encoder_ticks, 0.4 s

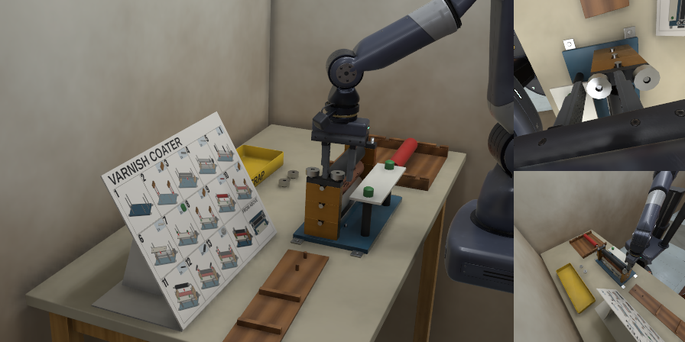R joints -23 21 100 0 60 107, 406 148 160, 0 0 -100, 99 10 0, 40. Torso joints 475. Base. Camera 14 1480 705, 37 -85 -37, -92 -40 2
1786,2281,3182,2050,2726,3267,40,475,0,0,2048

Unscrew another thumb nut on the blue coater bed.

1789,2280,3183,2053,2726,3681,2,475,0,0,2048
